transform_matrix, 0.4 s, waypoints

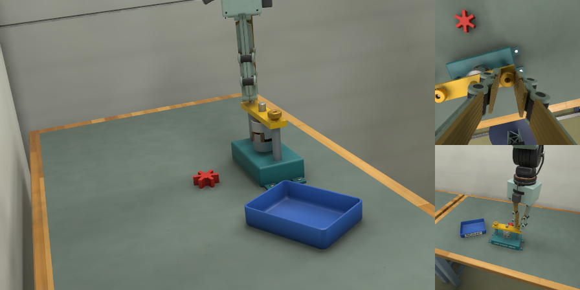R 780 -137 169, 0 0 -100, -39 -92 0, 26. Camera 1197 1045 510, -25 -90 -35, -95 30 -10
matrix: 0.921 -0.390 0.001 0.780 -0.390 -0.921 0.000 -0.137 0.001 -0.001 -1.000 0.169; gripper: 0.026

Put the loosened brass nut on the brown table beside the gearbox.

matrix: 0.899 -0.438 0.000 0.779 -0.438 -0.899 0.001 -0.142 0.000 -0.001 -1.000 0.190; gripper: 0.017
